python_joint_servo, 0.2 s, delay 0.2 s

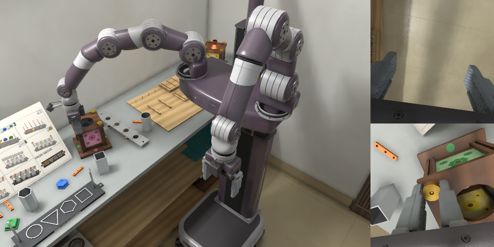R joints 42 66 20 53 0 41 168, 440 -534 161, 0 0 -100, -50 -86 0, 22. L joints 3 12 30 109 0 29 -3, 390 207 332, 0 0 -100, 0 100 0, 94. Torso joints 902. Base. Camera 928 544 1108, -57 -51 -65, -66 75 -1
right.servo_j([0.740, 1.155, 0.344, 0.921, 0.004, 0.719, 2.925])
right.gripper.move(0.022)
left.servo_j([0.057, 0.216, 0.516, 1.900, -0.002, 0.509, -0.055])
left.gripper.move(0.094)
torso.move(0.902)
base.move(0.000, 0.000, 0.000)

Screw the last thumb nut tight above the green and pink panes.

right.servo_j([0.741, 1.152, 0.347, 0.924, -0.002, 0.712, 2.331])
right.gripper.move(0.033)
left.servo_j([0.058, 0.217, 0.516, 1.900, -0.001, 0.509, -0.057])
